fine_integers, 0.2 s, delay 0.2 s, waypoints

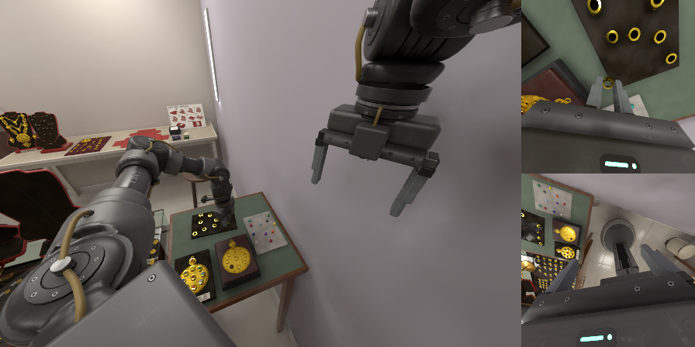R 380 75 539, 0 0 -100, 0 -100 0, 110. L 449 526 66, 0 0 -100, 95 31 0, 20. Base. Camera 119 56 717, 65 52 -56, 62 -78 0
37981,7531,53854,31409,2,-12,11000,44893,52564,6586,18474,25391,72,1962,0,0,0

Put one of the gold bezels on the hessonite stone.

37921,7532,53870,31415,2,-3,11000,39243,45149,9470,18539,25385,-40,0,-1,0,-10
